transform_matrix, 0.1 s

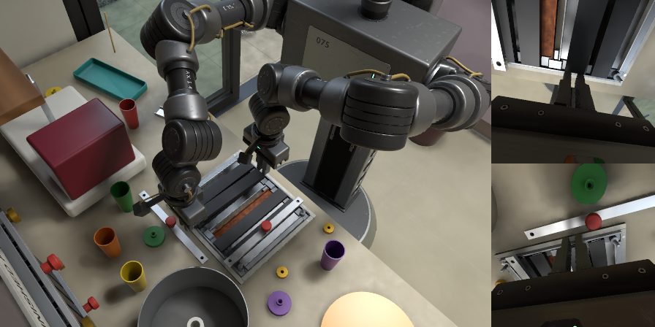R 603 -74 49, 1 0 -100, -16 -99 0, 8. L 366 -37 49, -1 1 -100, -16 -99 0, 8. Base. Camera 855 281 886, -46 -35 -82, -64 77 3
right matrix: 0.987 -0.158 0.005 0.603 -0.158 -0.987 0.002 -0.074 0.005 -0.003 -1.000 0.049; gripper: 0.008
left matrix: 0.987 -0.158 -0.011 0.366 -0.158 -0.987 0.005 -0.037 -0.012 -0.003 -1.000 0.049; gripper: 0.008
base: 0.000 0.000 0.000

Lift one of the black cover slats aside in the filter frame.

right matrix: 0.988 -0.157 -0.004 0.602 -0.157 -0.988 0.000 -0.077 -0.004 0.000 -1.000 0.042; gripper: 0.009
left matrix: 0.987 -0.161 -0.003 0.369 -0.161 -0.987 0.001 -0.039 -0.003 -0.001 -1.000 0.043; gripper: 0.009
